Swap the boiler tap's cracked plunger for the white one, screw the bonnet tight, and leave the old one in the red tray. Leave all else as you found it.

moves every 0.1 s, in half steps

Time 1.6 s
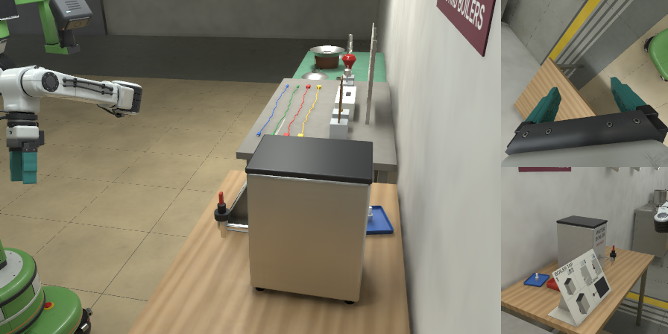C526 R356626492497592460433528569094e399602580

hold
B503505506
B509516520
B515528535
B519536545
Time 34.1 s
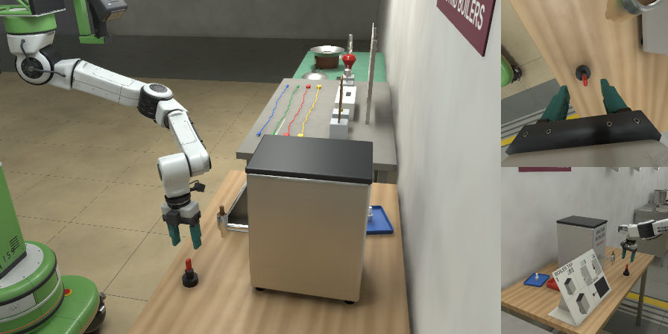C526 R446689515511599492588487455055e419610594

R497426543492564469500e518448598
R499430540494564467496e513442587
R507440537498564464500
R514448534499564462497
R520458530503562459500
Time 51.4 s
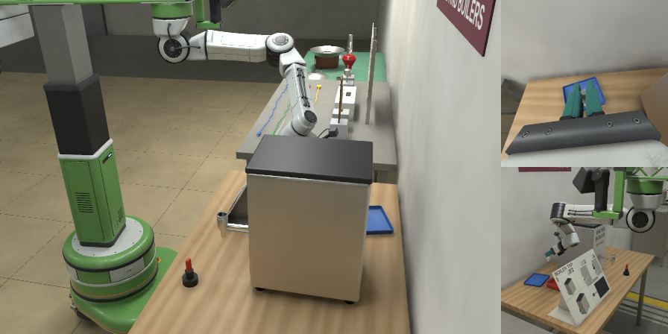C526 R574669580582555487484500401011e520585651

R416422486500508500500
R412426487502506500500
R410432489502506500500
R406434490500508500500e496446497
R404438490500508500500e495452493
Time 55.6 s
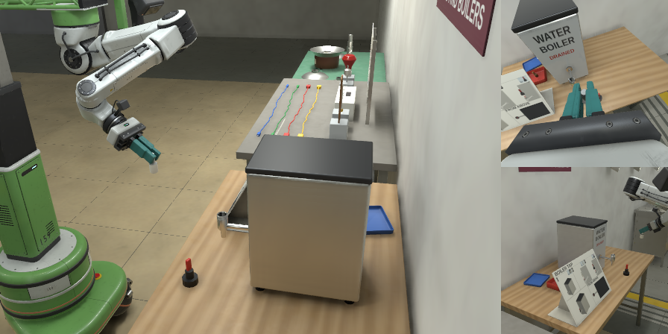C526 R429631531575555464457500410011e441557596

R517522506
R538548513500502500500
R555568519
R563578522500502500500
R567580524500504500500
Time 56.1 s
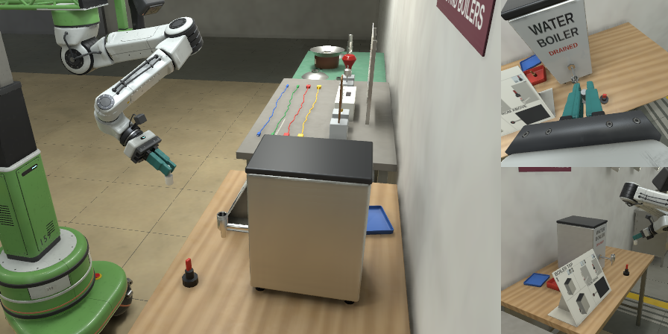C526 R439644534575555464456500410011e445564603

R568578526e515534540
R559564521
R544548515
R523526509500502500500
hold
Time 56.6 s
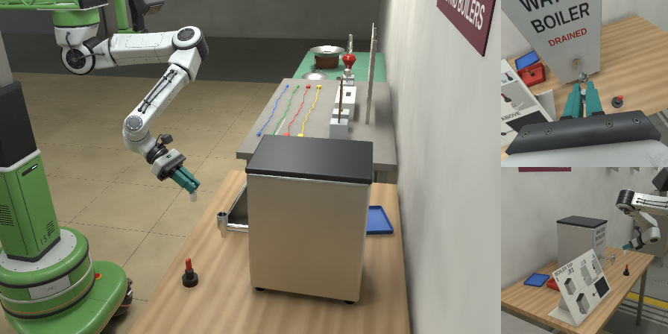C526 R453659539574555462455500411011e447571611

hold
R500498500
hold
hold
R498500498
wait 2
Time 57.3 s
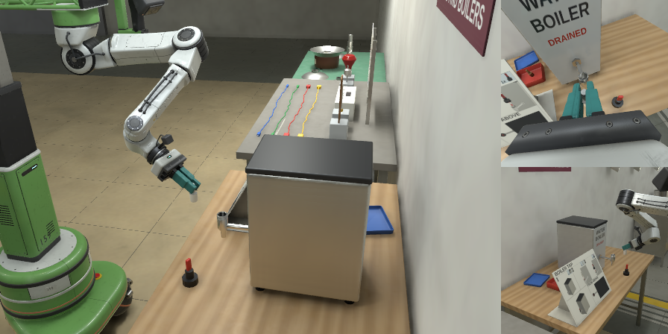C526 R453659539574555462454500411011e447571611

hold
R521500491
R542502483
R554502477
R554502477
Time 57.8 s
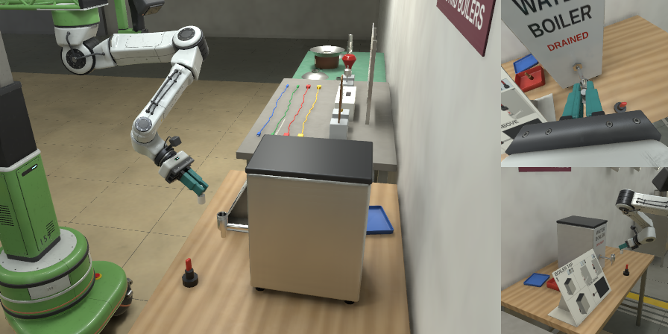C526 R460660536574555462455500411011e448571611

R554502477
R552504479
R544510482
R533518488
R515522492
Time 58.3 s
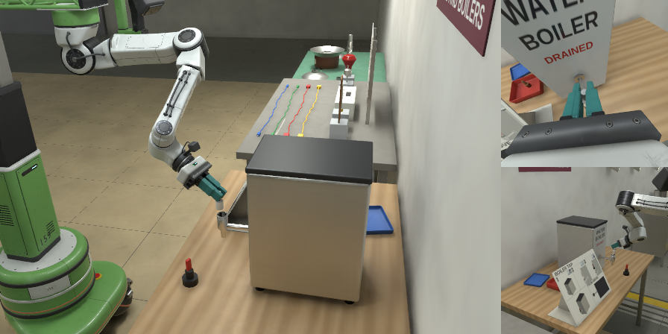C526 R473663531574555462454500411011e448573611

R504522498e499512492
R500522500
R500522500
R498524500
R498526500
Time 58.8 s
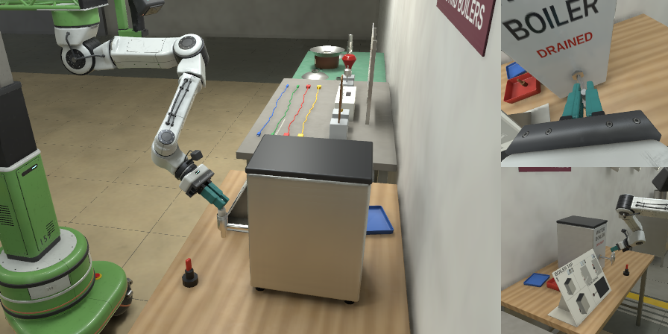C526 R474669530574555462454500411011e448578609

R498526500
R498522500
R498514502
hold
hold
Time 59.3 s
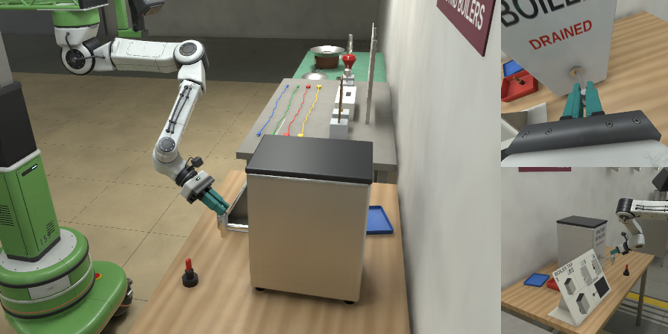C526 R474673530574555462454500411011e447582609

R498500500500500500526
hold
hold
hold
hold
hold
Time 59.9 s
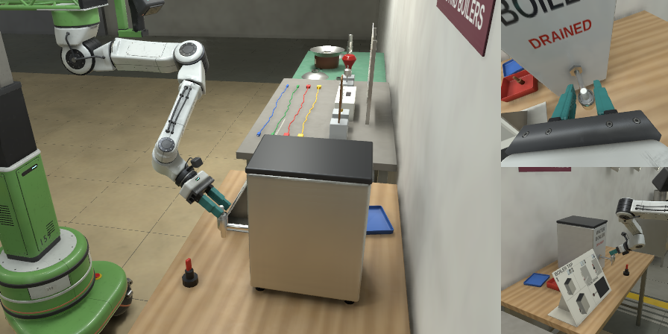C526 R473674530574555462454500411037e447582609

hold
hold
R498496502
R491480505
R479464509498498502500
R468454506493492511503
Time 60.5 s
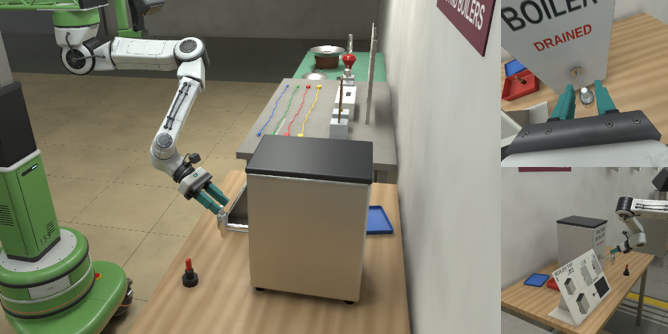C526 R471670531574555462455499411037e448579610

R460456501487484522505
R458468489478472535500
R457486479471462544508e503516508
R461498475470456546500
R463504474471454546503
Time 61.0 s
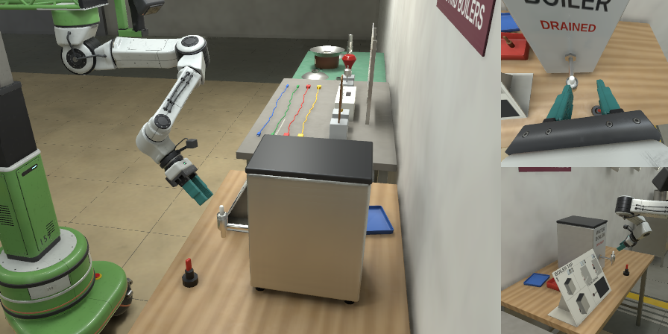C526 R461663529565568467481473406045e448579614

R467512476475452545500
R471518475477448545503
R475526475479446543500
R479532476481446541504e490556483
R481538478485444540500e487554479
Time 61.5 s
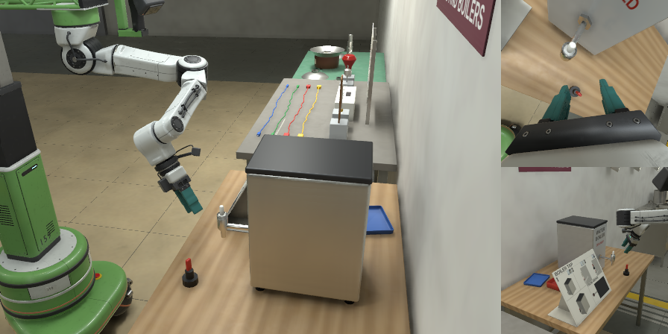C526 R453668522547585477539457419055e447594611

R483542478487442540503e483558474
R485548480491440537500e480558472
R488552481494438535503e478554469
R487554479496438533500e473554463
R489554479498438532503e471548459
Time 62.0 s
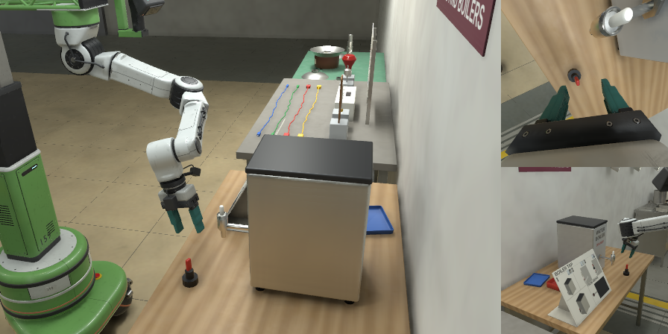C526 R449682516522597490591476465061e441609603

R489556479502436530500
R489554479505438528500
R490546483507448521500
R495534489506462515500
R497518494503478508500
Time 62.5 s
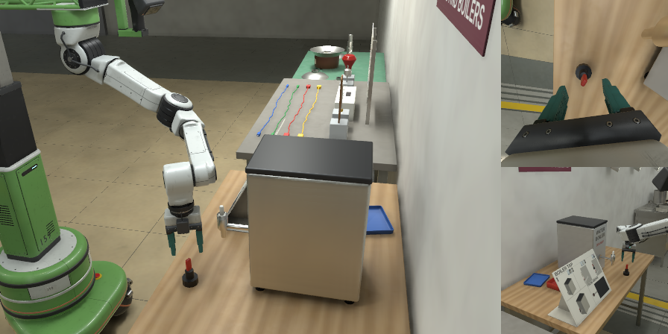C526 R447695511501600500599499515064e433618591

hold
hold
hold
R502522500
R502548498
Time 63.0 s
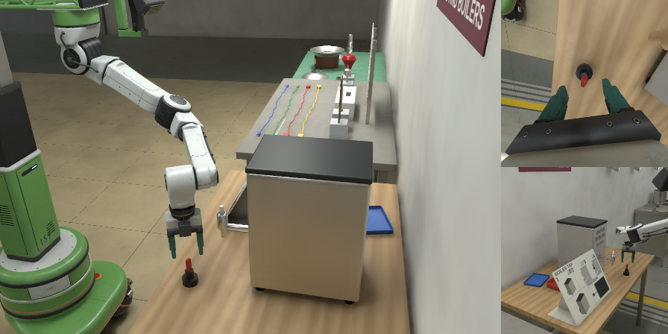C526 R447697511500600500598500518064e432619590

R500564498
R500564500
R500566502
R498566500498500500500
R500554500
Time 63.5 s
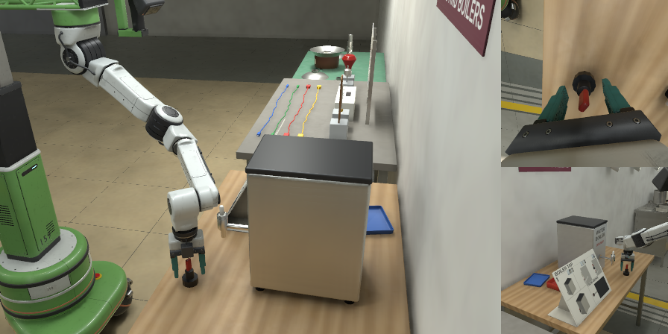C526 R447715511500600500598500518064e424626584

R500540500
R500520498
hold
hold
R500500500500500500460
R500500500500500500460
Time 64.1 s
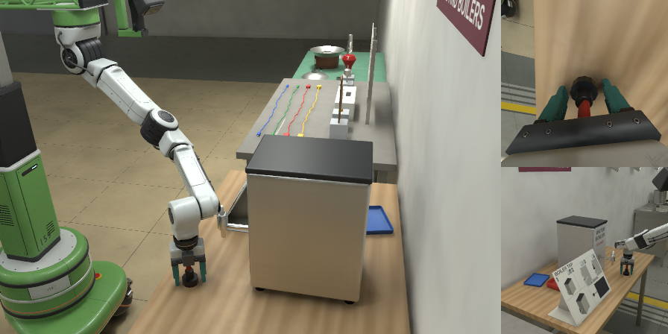C526 R447721511500600500598500518064e422628582

R500498500500500500460
hold
hold
hold
hold
R498500500500500500460
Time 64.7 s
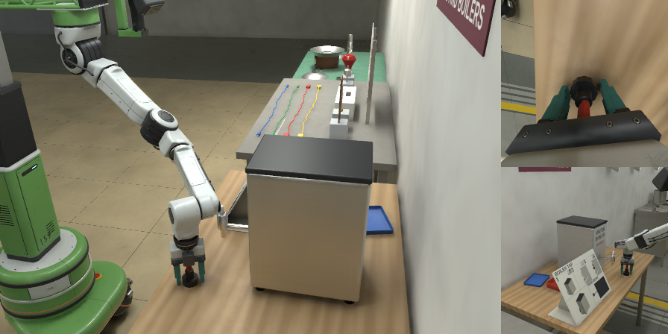C526 R447721511500600500598500518052e422628582

R498500500500500500460
R500500500500500500460
R500496500500500500490
R500472500500500500490e518486512
R500446500500496500490e531476520
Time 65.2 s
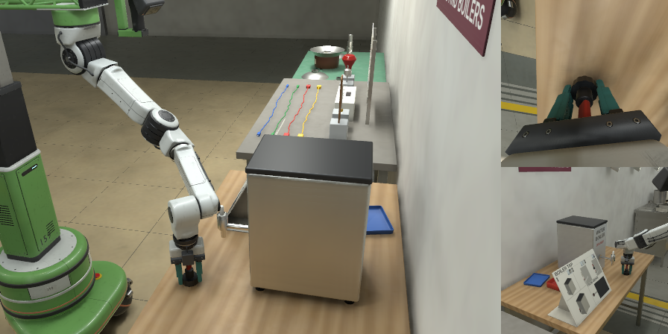C526 R446719510500600500598500518044e423627583

R504434498500476500500
R505436495500452500500
R509444489500432500500
R509454489500420502500
R506458487500414502500
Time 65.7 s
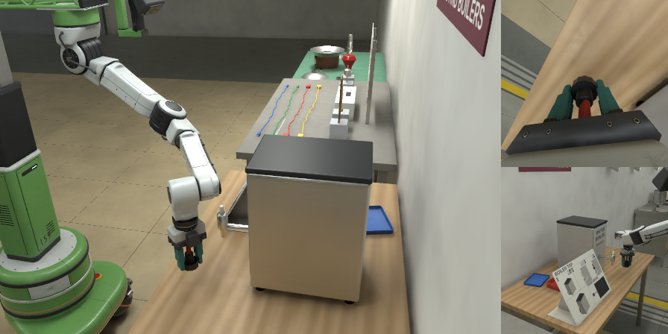C526 R448703509500600500579500561044e428622586

R509458489500412500500e507482495
R511458493500414500500e511478495
R514456500500414500500
R517454506500414502500
R520454512500414502500
